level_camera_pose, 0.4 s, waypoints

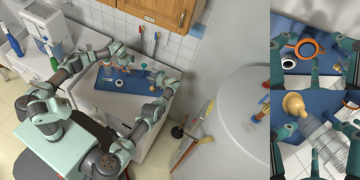R 164 1188 843, -35 68 64, -32 -73 60, 83, tips 0 -50 147, 43 25 146, -43 25 146. L -22 1171 931, 21 96 21, 68 -29 67, 81, tips 0 49 147, 42 -24 146, -42 -24 147. Base. Camera 1252, 2 85 53, 100 -2 0
R541797461465568564468427560083t500500500i500500500m500500500 L494793483521596521568471567081t500500500i500500500m500500500 B500500500

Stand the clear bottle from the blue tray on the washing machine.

R541797461465568564468427560053i479488502m522488502 L494793483521596521568471567082
